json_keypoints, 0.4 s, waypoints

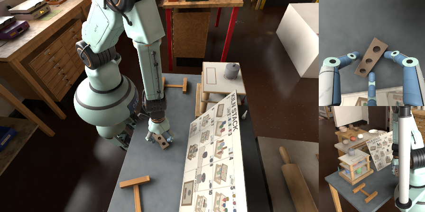R 263 -172 21, -1 0 -100, 72 70 -1, 66, tips 0 -40 146, 36 21 147, -36 21 146. Base. Camera 387 -547 705, -18 62 -76, 98 18 -9
{"arm": {"points": [264.3, -172.1, 140.9, 232.0, -202.3, 21.3, 293.7, -142.2, 20.5], "thumb": [0.0, -40.3, 146.5], "index": [35.8, 20.7, 146.6], "middle": [-36.0, 20.8, 146.5]}, "base": [0.0, 0.0, 0.000]}

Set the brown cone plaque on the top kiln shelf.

{"arm": {"points": [263.1, -172.4, 136.9, 236.5, -197.3, 16.9, 289.3, -147.2, 16.9], "thumb": [0.0, -32.7, 146.5], "index": [29.9, 16.6, 146.7], "middle": [-30.2, 17.8, 146.5]}}
